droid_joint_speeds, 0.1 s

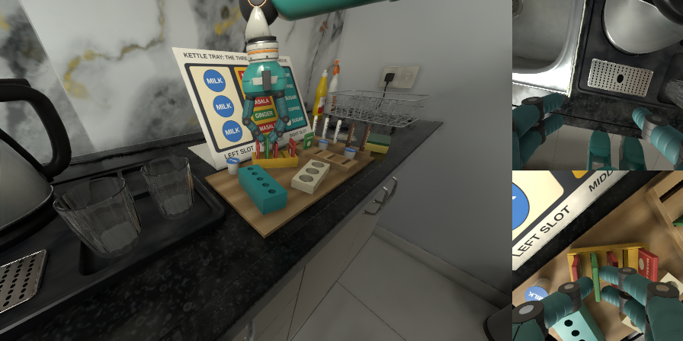R joints 81 72 -73 98 -88 86 -13, 470 -315 85, -5 -6 -100, -55 -83 8, 6, tips 0 -13 145, 12 10 147, -12 11 147. L joints 133 72 -114 114 -63 72 -23, 410 207 219, 1 -1 -100, 19 -98 1, 70, tips 0 44 146, 12 -42 147, -12 -42 147. Torso joints 476. Base. Head -38 30. Camera 179 -56 214, 68 -53 -50, -62 -79 0

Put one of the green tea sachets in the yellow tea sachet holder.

[0.11, 0.10, 0.06, 0.12, 0.03, 0.12, 0.23, 0.81, 0.000, -0.088, -0.001, 0.000, 0.096, -0.001, 0.000, 0.095, 0.000, 0.00, 0.01, 0.00, 0.01, 0.00, 0.00, 0.00, 0.44, 0.000, 0.000, 0.000, 0.000, 0.000, 0.000, 0.000, 0.000, 0.000, 0.000, 0.000, 0.000, 0.00, 0.00, 0.00]
